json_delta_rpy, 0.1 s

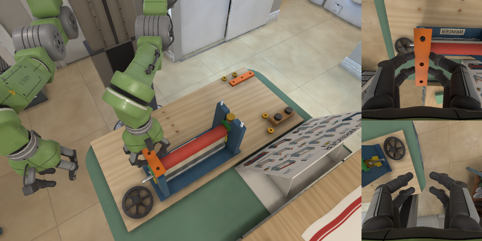R 517 -358 263, 0 1 -100, -20 -98 -1, 33, tips 18 -25 147, 18 24 146, -18 24 147, -18 -24 146. L 576 -136 245, 0 0 -100, -1 100 0, 23, tips 19 20 145, 18 -19 144, -18 -19 145, -18 20 144. Base. Camera 851 -181 800, -48 26 -83, 51 86 -3

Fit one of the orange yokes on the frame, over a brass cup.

{"left": {"position": {"x": -1.1, "y": 0.2, "z": -4.9}, "grip": 0.06}}
